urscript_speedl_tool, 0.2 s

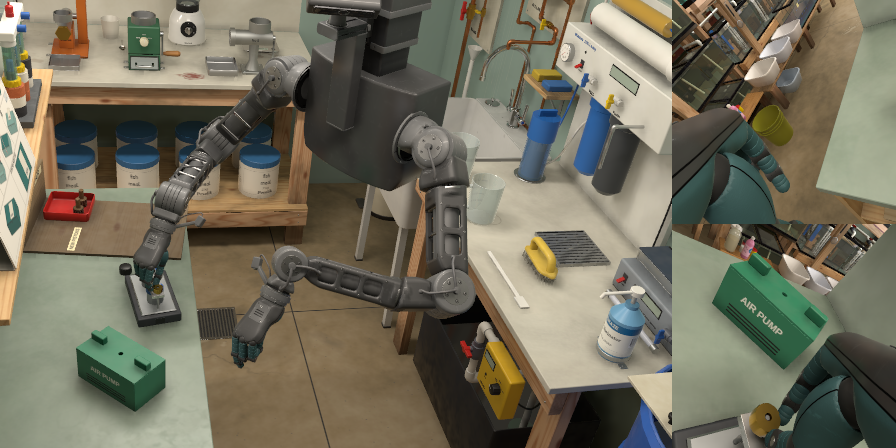R -311 1238 1551, -3 100 -1, -37 -2 -93, 0, tips 17 37 123, 16 58 124, 7 44 63, -11 43 56. L -51 1154 1234, 0 100 -1, 54 1 84, 16, tips 15 -25 124, 15 -69 126, 7 -43 74, -10 -40 66. Base. Camera 1342, 6 54 84, 99 -12 0

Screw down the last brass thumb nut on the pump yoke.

speedl(in_tool([0.006, -0.001, -0.001, 0.00, 0.00, 0.00]), a=5) # right
rq_move(255) # right
set_thumb([-0.011, -0.029, 0.014]) # right
set_index([0.000, 0.021, 0.005]) # right
set_middle([0.000, 0.000, 0.000]) # right
set_ring([0.000, 0.000, 0.000]) # right
speedl(in_tool([0.031, -0.012, 0.006, 0.00, 0.00, 0.00]), a=5) # left
rq_move(214) # left
set_thumb([0.000, 0.000, 0.000]) # left
set_index([0.000, 0.000, 0.000]) # left
set_middle([0.000, 0.000, 0.000]) # left
set_ring([0.000, 0.000, 0.000]) # left
set_base([0.000, 0.000, 0.00])
